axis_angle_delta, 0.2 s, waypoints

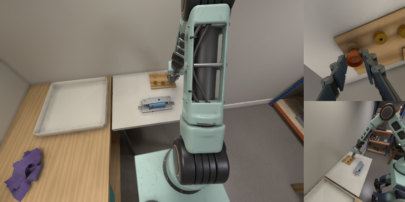R 575 -131 68, 37 -9 -92, 22 97 0, 32. Base. Camera -10 122 713, 55 -10 -83, -19 -98 0

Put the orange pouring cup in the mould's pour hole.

position: -0.3 0.1 2.9; rotation: -0.16 0.96 -0.24 0.1; gripper: 2.8
